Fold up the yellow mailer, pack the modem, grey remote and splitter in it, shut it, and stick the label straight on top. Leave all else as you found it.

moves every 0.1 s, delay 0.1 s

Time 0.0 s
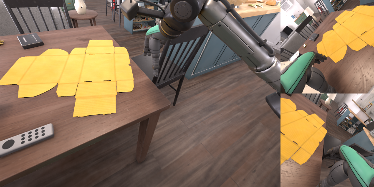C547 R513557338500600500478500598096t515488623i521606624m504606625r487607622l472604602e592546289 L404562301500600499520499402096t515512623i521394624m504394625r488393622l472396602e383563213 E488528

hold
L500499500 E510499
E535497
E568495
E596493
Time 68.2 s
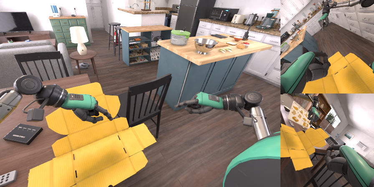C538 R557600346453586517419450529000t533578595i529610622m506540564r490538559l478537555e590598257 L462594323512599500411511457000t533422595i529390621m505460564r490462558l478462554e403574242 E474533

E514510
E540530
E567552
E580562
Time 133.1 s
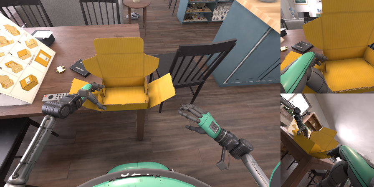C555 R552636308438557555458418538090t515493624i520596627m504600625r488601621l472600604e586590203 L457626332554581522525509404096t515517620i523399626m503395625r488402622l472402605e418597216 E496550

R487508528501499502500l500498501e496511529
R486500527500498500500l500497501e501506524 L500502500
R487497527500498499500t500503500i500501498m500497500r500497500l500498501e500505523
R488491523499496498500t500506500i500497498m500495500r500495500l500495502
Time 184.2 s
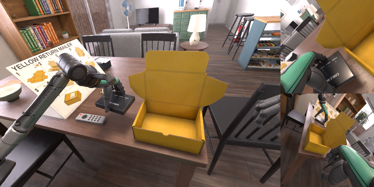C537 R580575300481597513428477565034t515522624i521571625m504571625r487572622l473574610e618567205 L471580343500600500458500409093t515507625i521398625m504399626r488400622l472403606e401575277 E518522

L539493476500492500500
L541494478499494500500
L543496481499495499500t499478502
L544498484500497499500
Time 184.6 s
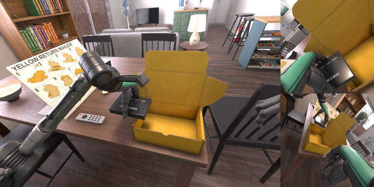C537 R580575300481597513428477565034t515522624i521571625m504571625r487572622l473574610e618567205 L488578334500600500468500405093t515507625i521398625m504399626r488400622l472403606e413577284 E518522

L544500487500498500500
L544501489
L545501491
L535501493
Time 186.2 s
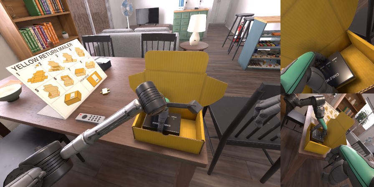C537 R580575301481597513428477565034t515522624i521571625m504571625r487572622l473574610e618567205 L514598329500600500470500404092t514506624i521399625m504399626r488400622l472403606e432584287 E518522

L500515500
hold
Lm501506500r500505501
Lt501480502
hold
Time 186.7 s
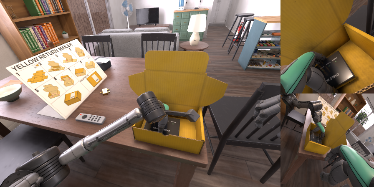C537 R580575301481597513428477565034t515522624i521571625m504571625r487572622l473574610e618567205 L514604329501600500471500404092t514506624i521399625m504400626r487400622l472403606e430586284 E518522

L500501499
L500503499
L499504500
L499503500
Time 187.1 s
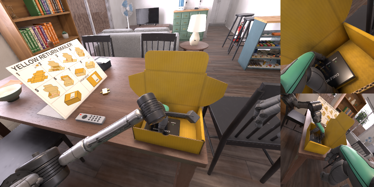C537 R580575301481597513428477565034t515522624i521571625m504571625r487572622l473574610e618567205 L514605328501600500470500404092t515507624i521399626m504400626r487400622l472403606e430587284 E518522

L500504500
L500505500
L500499500t500479503i499513502m500504501r500503501
hold
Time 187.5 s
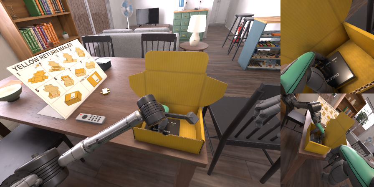C537 R580575301481597513428477565034t515522624i521571625m504571625r487572622l473574610e618568206 L514605329501600501471501404092t515507624i521399626m504401626r487401622l472403606e429587284 E518522

L500499500
hold
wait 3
Lt500484502i500509502m500504500r500502500
Lt500495501i500503501m500501500r500501500
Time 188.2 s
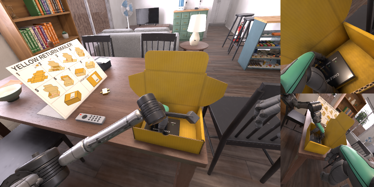C537 R580575301481597513428477565034t515522624i521571625m504571625r487572622l473574610e618567205 L514605329501600500470500404092t515507624i520400625m504400626r487400623l472403606e430587284 E518522

Lt500501500i500499500m500499500r500499500
Lt500501500i500499500m500499500r500499500l500499499
Lt500501500i500499500m500498500r500498500l500498499
Lt500501500i500499500m500497500r500497500l500497499
Lt500504499i500497499m500495499r500495499l500494497
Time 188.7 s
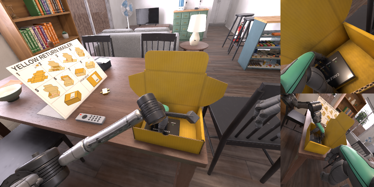C537 R580575301481597513428477565034t515522624i521571625m504571625r487572622l473574610e618567205 L514605329501600500470500404096t515510624i521396625m504398626r487398623l472401605e430587284 E518522

Lt500504499i500497499l500495497
Li500497499r500497499
Lt500501500i500499500l500496498
Lm500499500
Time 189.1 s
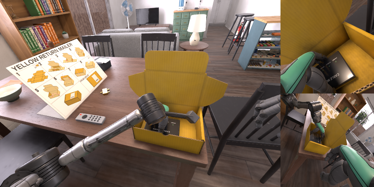C537 R580575301481597513428477565034t515522624i521571625m504571625r487572622l473574610e618567205 L514605329501600500471500404096t515514622i521393624m504394625r487394622l472399604e430587284 E518522

Lr500499500
hold
L500498500
L500488500
L500475500
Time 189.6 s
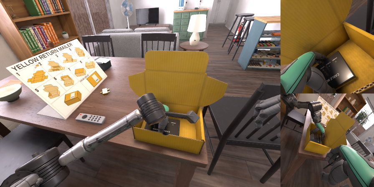C537 R580575301481597513428477565034t515522624i521571625m504571625r487572622l473574610e618567205 L514605329501600500471500404096t515513623i521393624m504393625r487392621l472396602e430587284 E518522

L500463500
L498456500
L486458501
L472466503t500497501i500503501m500504500r500504500l500502501
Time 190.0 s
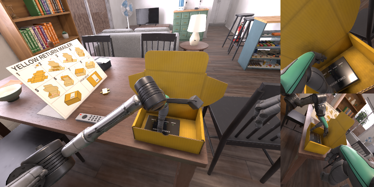C537 R580575301481597513428477565034t515522624i521571625m504571625r487572622l473574610e618567205 L514590329501600500471500404096t515513623i521393624m504393625r487392621l472396602e433583288 E518522

L460477507t500495502i500505502m500506500r500506500l500504502
L454487510500499500500l500504502e464492494
L452494511m500504500r500504500
L452498512m500501500
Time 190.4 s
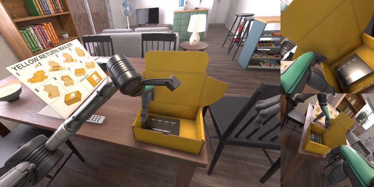C537 R580575301481597513428477565034t515522624i521571625m504571625r487572622l473574610e618567205 L498580332501600500471500404096t515510624i521397625m504398625r487398621l473402605e423579288 E518522

L452500512500499501500t500488502i500506501m500503500
L452501512t500497500i501500500m500501500
L452503512500499500500t500496501i501500500m500502500
L452506512t500504499i500499499m500499500
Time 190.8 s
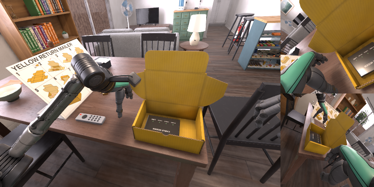C537 R580575300481597513428477565034t515522624i521571625m504571625r487572622l473574610e618567205 L477579337500600500472500404085t515501625i521401626m504401625r487400621l473403606e406576280 E518522

L453509511500499500500m500499500
L453511510
L453512510500499501500
L453513510
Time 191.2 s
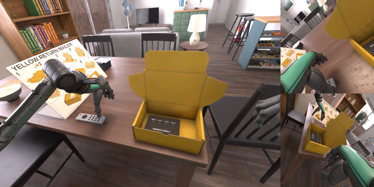C537 R580575300481597513428477565034t515522624i521571625m504571625r487572622l473574610e618567205 L457583342501600500473500404090t515505625i521401625m504400625r487400621l473403606e393573268 E518522

L454513510500499500500m500501500
L457513509
L473508505
L491502502500499501500
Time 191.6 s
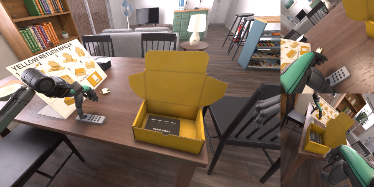C537 R580575300481597513428477565034t515522624i521571625m504571625r487572622l473574610e618567205 L437588346501600500474500403090t515505624i521401625m504401625r487400621l473403606e387573257 E518522

L500500500
hold
hold
Lt500501500i500499500m500499500r500502500
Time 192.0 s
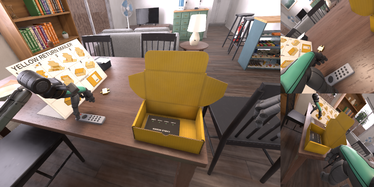C537 R580575300481597513428477565034t515522624i521571625m504571625r487572622l473574610e618567205 L435589346500600500475500403090t515505624i521401625m504401625r487400621l473403606e387573257 E518522

Lt500503500i501497500m501498500r500518499l499504502
Lt500505499i502495499m502495500r501547483l502533502
Lt500505499i502495499m502494500r502554459l506556481
Lt500504499r503536448l506549456
Li501499500r502512464l503523456
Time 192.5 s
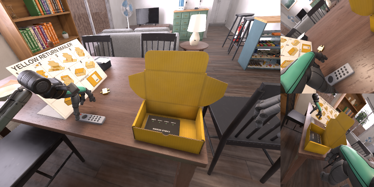C537 R580575300481597513428477565034t515522624i521571625m504571625r487572622l473574610e618567205 L435589346500600500475500403096t515510624i523395624m506396625r488448603l476439607e387573257 E518522

Ll500502475
Lm500499500r500500496l500499493
L500501500t500497501i500503501m500503500l500499496
L499510501t500492501i500508501m500509500
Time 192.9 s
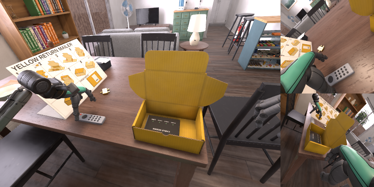C537 R580575300481597513428477565034t515522624i521571625m504571625r487572622l473574610e618567205 L435589346500600500475500403096t515512623i524394624m506394625r490460567l479462563e387573257 E518522

L499521501499500500500t500489501i500511501m500512500
L499524501t500489500i500512500m500512500
L499523501500500499500t500488500i500511500m500511500
L500521501t500495501i500501500m500503500l500500499
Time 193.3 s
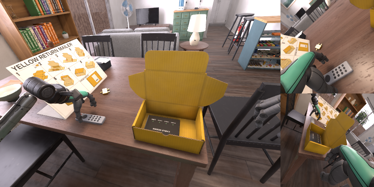C537 R580575300481597513428477565034t515522624i521571625m504571625r487572622l473574610e618567205 L434596347500600499475499403080t515501624i524407626m506406625r490460566l478461560e388576255 E518522

L500519500t500497500i500501500m500501500
L500514500t500498500m500501500
L500509500t500493500i500504500m500504500r500500499
L500505500t500499500i500501500m500502500r499500500l501500500
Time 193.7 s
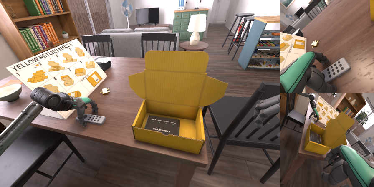C537 R580575300481597513428477565034t515522624i521571625m504571625r487572622l473574610e618567205 L434604347501600499475500403069t515495625i524411626m506411625r490460566l478461559e389578252 E518522

Lt500499500m500501500r499500500
Lt500494500i500503500m500503500r500500499l501499499
Lt500498500i500504500r501500500l500499500
Lt500496500i500504500m500505500l500500501
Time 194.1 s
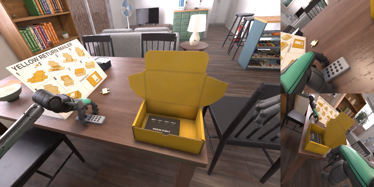C537 R580575300481597513428477565034t515522624i521571625m504571625r487572622l473574610e618567205 L434606347501600500475500403063t515491625i524413626m506414625r490460566l479461559e389579252 E518522

Lt500497500i500504500m500505500r500500501
Li500504500m500505500
Lt500497500i500505500m500505500
Lt500497500i500505500m500505500
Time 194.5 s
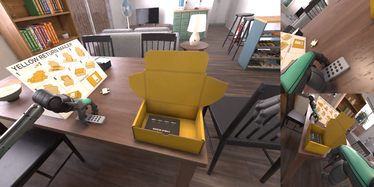C537 R580575300481597513428477565034t515522624i521571625m504571625r487572622l473574610e618567205 L434606347501600500475500403052t515486625i524418626m506420625r490460566l479461560e389579252 E518522

Lt500496500i500505500m500505500
Lt500496500i500505500m500505500
Lt500496500i500505500m500505500
Lt500496500i500506500m500505500
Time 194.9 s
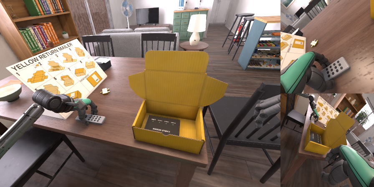C537 R580575300481597513428477565034t515522624i521571625m504571625r487572622l473574610e618567205 L434606347501600500475500403042t515482625i523424626m506426625r490460566l479461560e389579252 E518522

Lt500500499i500506500m501500500
Lt500497499i500502499m500501499
Lt500491499i500502499m500503499r500500499l500500499
Lt501485498i499504499m500506498r500500497l501500497
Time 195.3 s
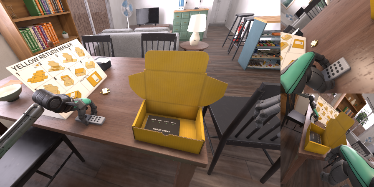C537 R580575300481597513428477565034t515522624i521571625m504571625r487572622l473574610e618567205 L434606347501600500475500403040t515483625i524429626m506428626r490460566l479461560e389579252 E518522

Lt501485497i499506499m500507498
Li499507499m500508498r500500497l501499497
Lt501487498r500500497l501500497
Lr500500497l500500498
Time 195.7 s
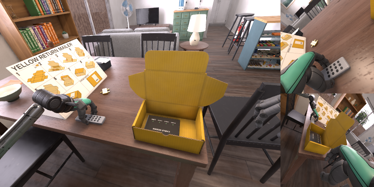C537 R580575300481597513428477565034t515522624i521571625m504571625r487572622l473574610e618567205 L434606347501600500475500403037t515480624i523428625m506428625r490460563l479461557e389579252 E518522

Lr500500497l500500498
hold
Lt501486497r500499497l500499498
L500497499
